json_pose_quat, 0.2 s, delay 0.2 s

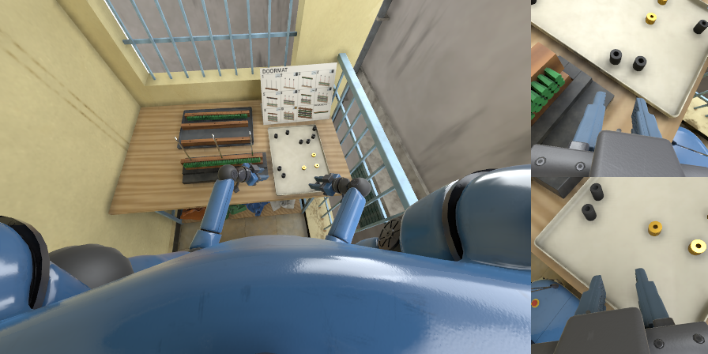R 422 -278 68, 48 47 -74, 70 -71 0, 38. L 485 -34 83, 31 -64 -71, -90 -43 0, 35. Base. Camera 92 -6 849, 44 -4 -90, -10 -100 0
{"right": {"position": [0.422, -0.278, 0.068], "rotation": [0.136, -0.864, -0.353, -0.332], "gripper": 0.038}, "left": {"position": [0.485, -0.034, 0.083], "rotation": [0.202, 0.782, -0.493, 0.324], "gripper": 0.035}, "base": [0.000, 0.000, 0.000]}

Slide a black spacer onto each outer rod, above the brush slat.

{"right": {"position": [0.423, -0.321, 0.064], "rotation": [0.130, -0.868, -0.316, -0.360]}, "left": {"position": [0.493, -0.112, 0.071], "rotation": [0.204, 0.779, -0.496, 0.324]}}
